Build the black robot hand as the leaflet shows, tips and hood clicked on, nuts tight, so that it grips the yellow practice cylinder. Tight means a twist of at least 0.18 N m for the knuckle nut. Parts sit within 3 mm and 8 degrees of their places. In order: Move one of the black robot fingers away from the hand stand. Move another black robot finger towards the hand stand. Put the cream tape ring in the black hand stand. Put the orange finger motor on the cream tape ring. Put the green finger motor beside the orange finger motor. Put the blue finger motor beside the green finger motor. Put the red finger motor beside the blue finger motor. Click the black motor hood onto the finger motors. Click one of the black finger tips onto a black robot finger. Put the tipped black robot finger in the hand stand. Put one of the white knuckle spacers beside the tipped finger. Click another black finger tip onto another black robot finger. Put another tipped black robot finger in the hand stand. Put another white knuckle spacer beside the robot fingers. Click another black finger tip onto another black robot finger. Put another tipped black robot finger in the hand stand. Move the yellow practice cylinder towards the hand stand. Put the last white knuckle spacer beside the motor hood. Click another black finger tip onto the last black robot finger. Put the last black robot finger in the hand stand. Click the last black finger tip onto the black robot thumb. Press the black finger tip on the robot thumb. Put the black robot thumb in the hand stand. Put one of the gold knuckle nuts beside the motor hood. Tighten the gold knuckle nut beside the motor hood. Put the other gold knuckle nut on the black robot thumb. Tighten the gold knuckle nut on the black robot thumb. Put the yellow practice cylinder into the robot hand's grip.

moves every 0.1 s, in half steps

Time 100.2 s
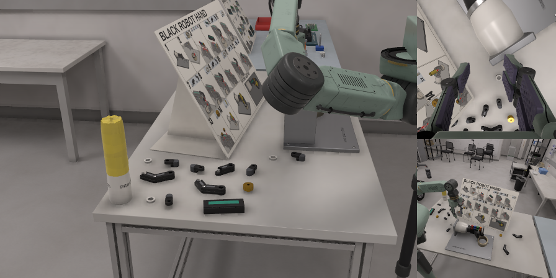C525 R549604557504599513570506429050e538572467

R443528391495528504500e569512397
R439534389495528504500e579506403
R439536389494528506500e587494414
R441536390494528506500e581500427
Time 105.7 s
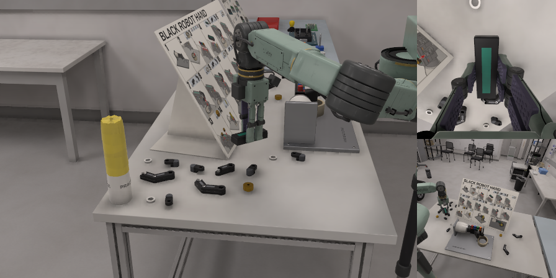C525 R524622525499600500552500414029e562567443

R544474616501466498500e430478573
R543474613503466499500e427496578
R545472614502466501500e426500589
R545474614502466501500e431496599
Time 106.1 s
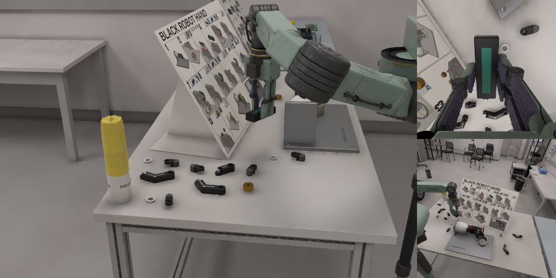C525 R533616549500600500572500431029e546564461

R548474613501466498500e443486606
R553474612501466498500e451488608
R561472607502464501500e456498613
R569474597502464501500e470490608
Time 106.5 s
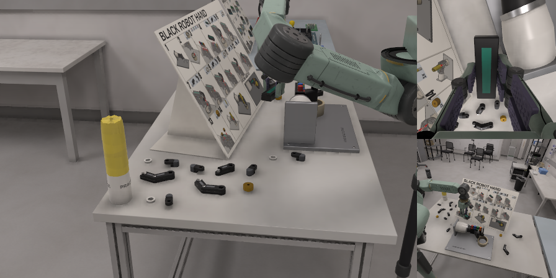C525 R543611571500600499586500449029e535561485

R579474592503466499500e479490608
R582476586503468499500e488490609
R576478576503470499500e493500604
R563482562500474500500e501494586
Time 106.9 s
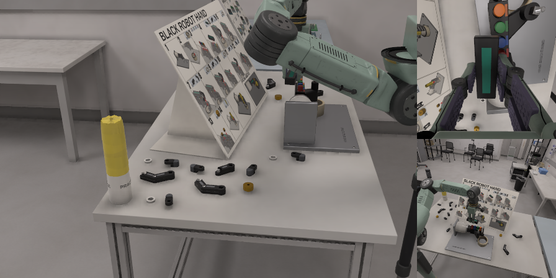C525 R562605592499600500597500474029e532559508

R544486544500482500500e508488558
R528492528501488498500
R514496512
hold
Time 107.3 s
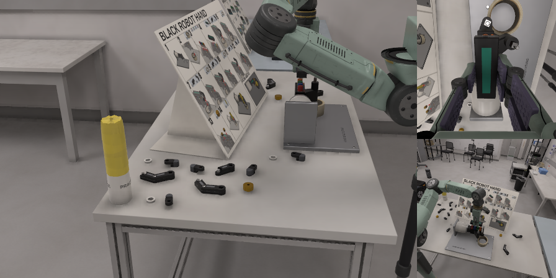C525 R569603599500600500599500484029e533557517

hold
hold
R498506499
R497514501499498502500
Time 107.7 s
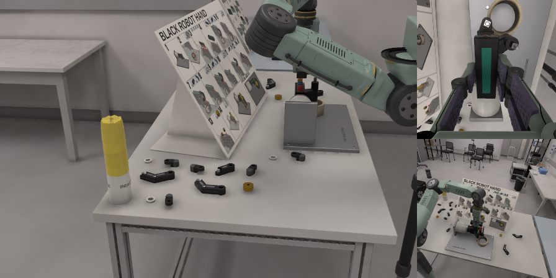C525 R569604599500600500599500484029e533557517

R497524501
R499534502
R500538500
R500534500
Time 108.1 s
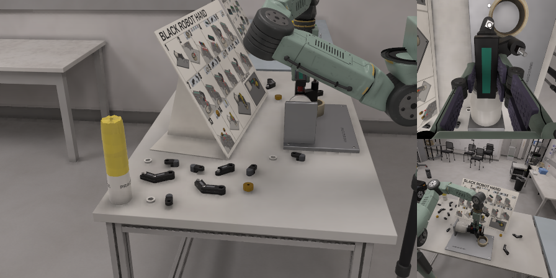C525 R568610599499600500599500485029e532559518

R498530499
R500524500
R500516500
R500512500
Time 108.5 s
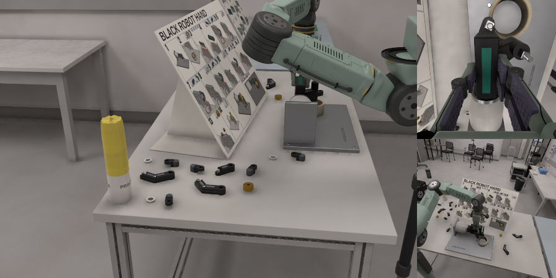C525 R568614599500600500599500485029e531561517

hold
hold
R498508499
R498506499
R499502497
R499498497
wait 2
R498498499500500500515
R498498499500500500511
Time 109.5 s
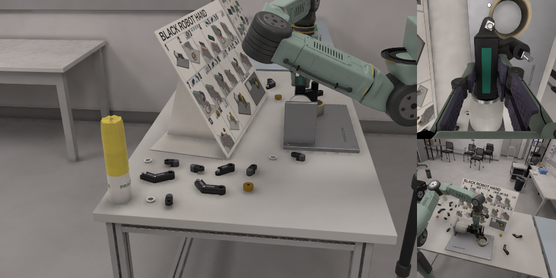C525 R568614599500600500599500485029e531561517

hold
hold
hold
hold
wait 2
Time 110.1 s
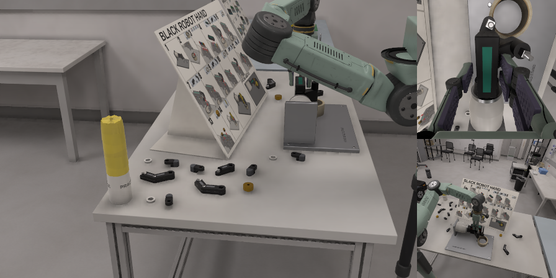C525 R568614599500600500599500485041e531561517

R500490500
R501480498
R500466496
R498456487500496500503e501496494
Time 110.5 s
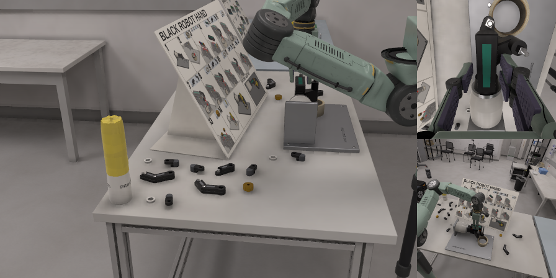C525 R568610599500600500599500485041e532559517

R494454466500490500500e499498474
R489460443500484500497e501492445
R485474415500476500500e504494412
R482488395500468500500e508502389
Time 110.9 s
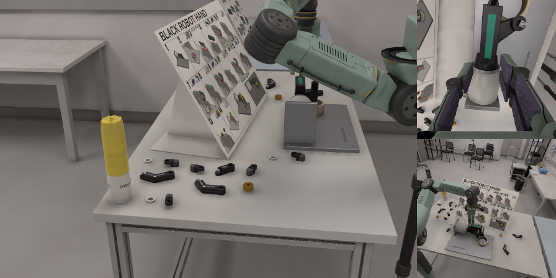C525 R566601587499600501600501497039e532558505

R477500383498464499500
R476504378498464499500
R477510376498464499500
R478516379498464499500
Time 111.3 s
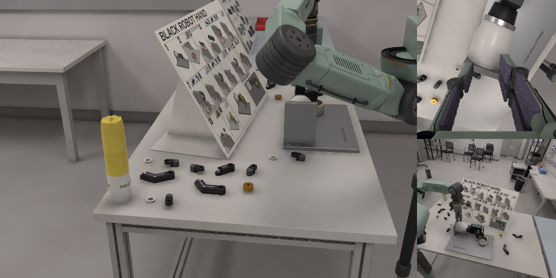C525 R561602561499600501597500523038e537562476

R477524376498464499500
R478528379498464499500e586528367
R478530379498462499500e614516367
R479528380498464499500e630512383
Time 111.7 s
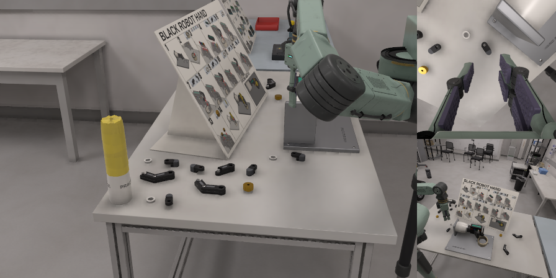C525 R556607534499600501587500549038e556570446

R478528381498464499500e644506398
R476530378497464501500e651508414
R476530378497464501500e651506435
R477530380498464499500e648498456
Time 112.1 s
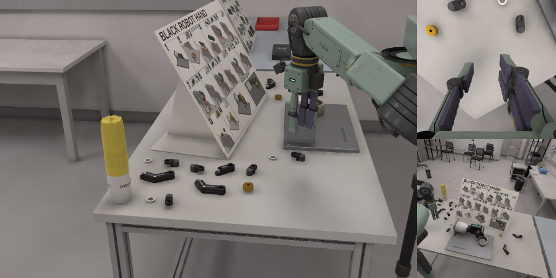C525 R552614509499600501571500570038e588572427

R476528378498464499500e638502469
R478528379499464502500e609522482
R477528380499464502500e590530488
R475530379497464501500e588498500
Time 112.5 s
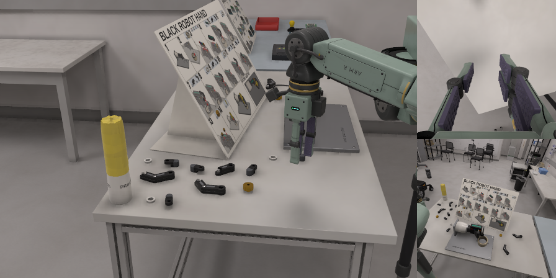C525 R547620482500600501550499587038e613577422

R477530380497464501500e573492505
R477528380497464501500e554504503
R478524395499468502500
R482522411499474502500
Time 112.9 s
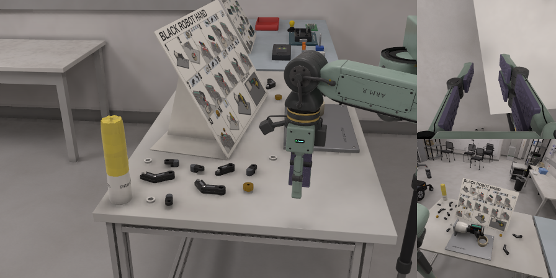C525 R543626457500600501526499597038e626577423

R486516436497480501500
R491510460497488501500
R494504483
hold
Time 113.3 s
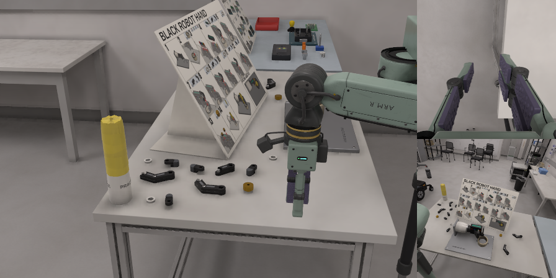C525 R541628447499600501516500599038e628579423

hold
hold
B499498498
B497493492
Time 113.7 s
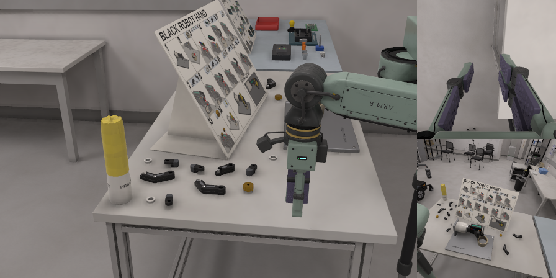C525 R541628448499600500516500599038e628579423

R500500500 B495486483
B493479474
B491473467
B488467461
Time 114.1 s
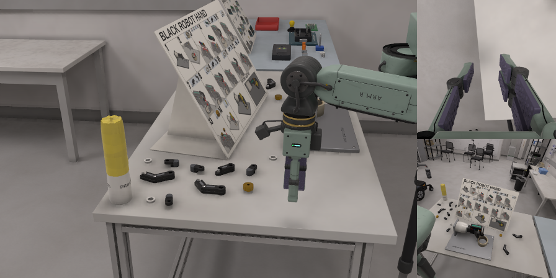C525 R541629465499600500523500597038e626579434

B487464457
B485461454
B485461453
B486463454
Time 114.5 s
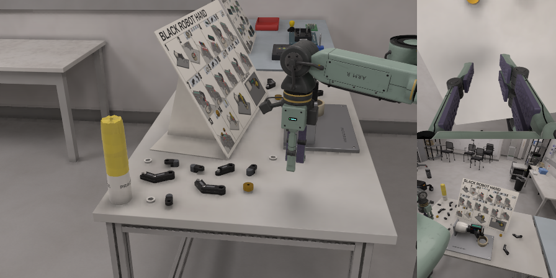C525 R547628498499600500536500593038e627579456

B487465457
B488468462
B490473467
B492478473
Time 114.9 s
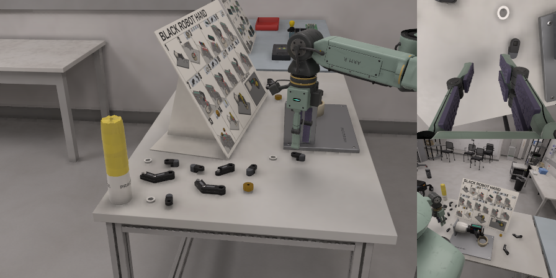C525 R555628525499600500547500588038e630578474

B495486482
B498493491
hold
hold
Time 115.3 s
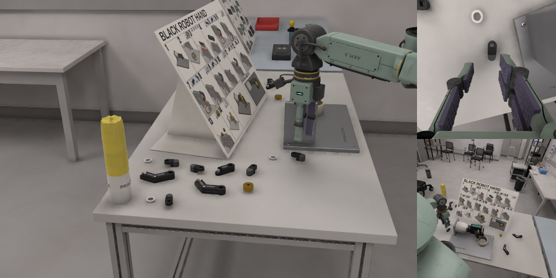C525 R558628533499600500550500587038e631579479

hold
hold
R501500503
R503498515
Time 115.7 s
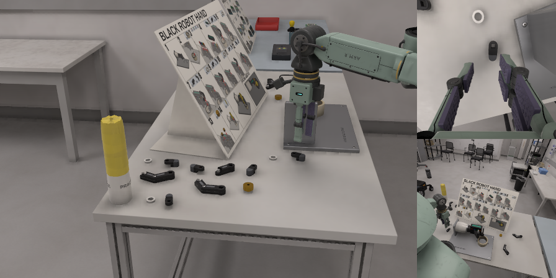C525 R558628533499600500550500587038e631579479

R503496527498502499500
R502496520
hold
R502500501
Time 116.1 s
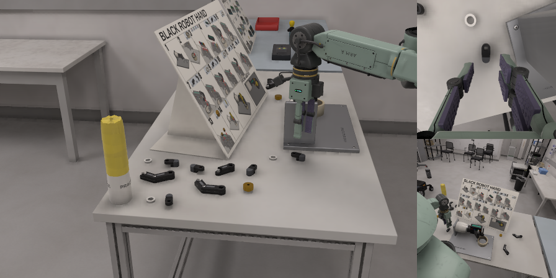C525 R559628536500600499551501586038e628577480

hold
R500502500
R498510499
R498522499501500498500
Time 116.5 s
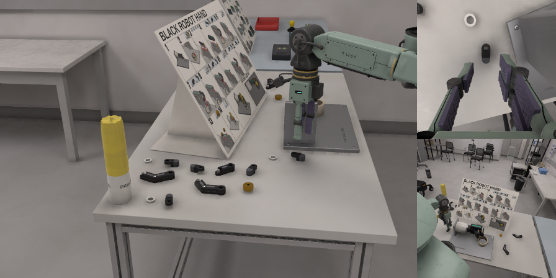C525 R559629536500600500551501586038e628578480

R497538501
R497550501
R500554500502502501500
R500550500
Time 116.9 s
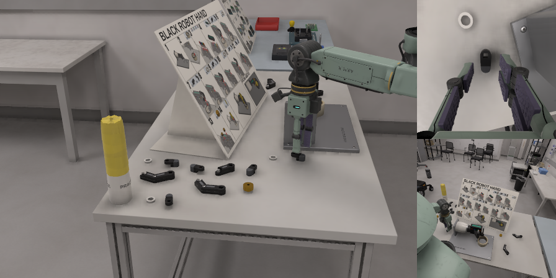C525 R558640536500600501551499586038e628583479

R500538500
R500524500
R500512500
hold
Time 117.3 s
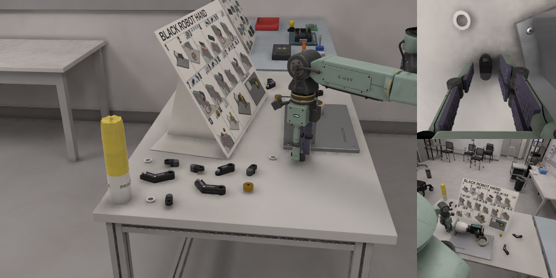C525 R558645536500600501552499586038e628586478

hold
R500498500500500500462
hold
hold
hold
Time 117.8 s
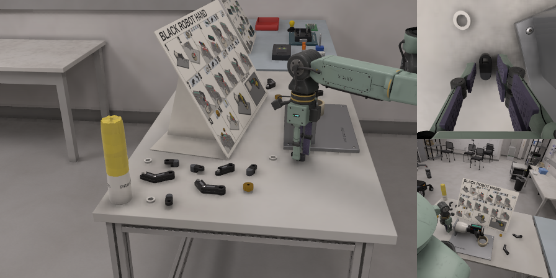C525 R558644536500600501552499586027e628586478

hold
hold
hold
hold
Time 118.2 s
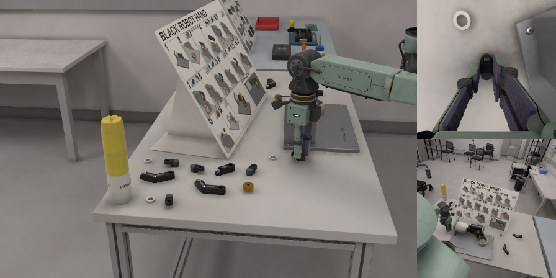C525 R558644536500600501552499586018e628586478

hold
hold
R500492500
R500478500
R500458500500504500500
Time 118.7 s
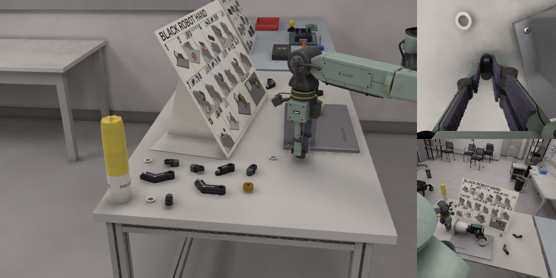C525 R558641536500600501552499585018e628584478

R498438499500510500500
R499416497500526500500
R500400500500542500500
R500392507500558500500e493444517
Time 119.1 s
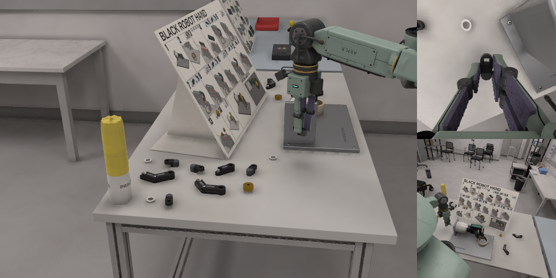C525 R558622536499600501570500571018e628578480

R498394520498570499500e484440521
R495414545498578499500e458460524
R491444571501580498500e437484526
R487470599501582498500
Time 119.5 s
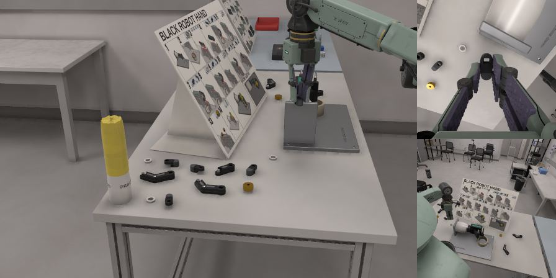C525 R557606548500600501598500521018e620569485

R488488618500580500500
R486498628500580500500
R486500628502580501500
R486500628502578501500
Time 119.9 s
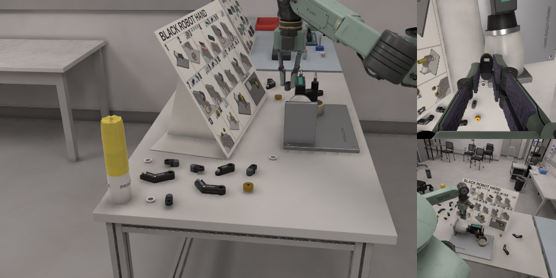C525 R554605575501600500592499461018e597569497

R487500626502578501500
R485500625502578501500
R487500626502578501500e423498597
R491504627502580501500e443476599
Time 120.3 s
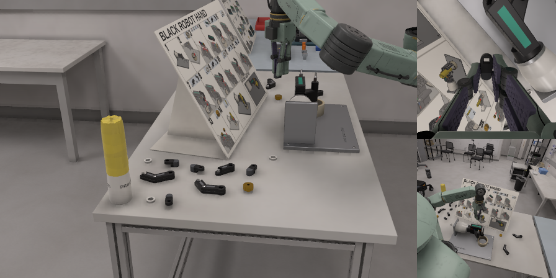C525 R551605603501600500555499416018e577569517

R500510620502576501500e452486595
R513522614503576502500e453512589
R528536608503578502500e457524586
R544548599502578501500
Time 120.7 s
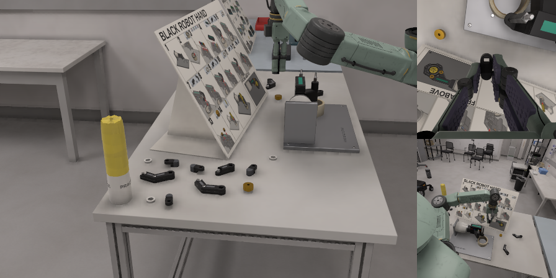C525 R555610628500600500499500400018e567569538

R558556596502578501500
R562560593502578501500
R564562593502580501500
R563560592502578501500
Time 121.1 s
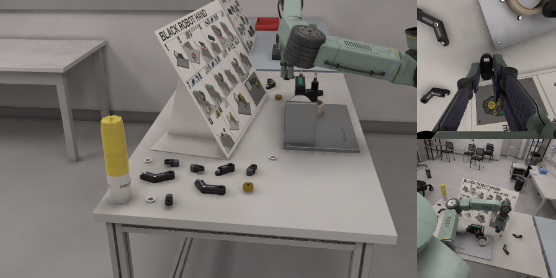C525 R568623648500600500443500418018e561577557

R563560592503576499500
R557554581501568498500
R546546568502558501500
R534534550502544501500
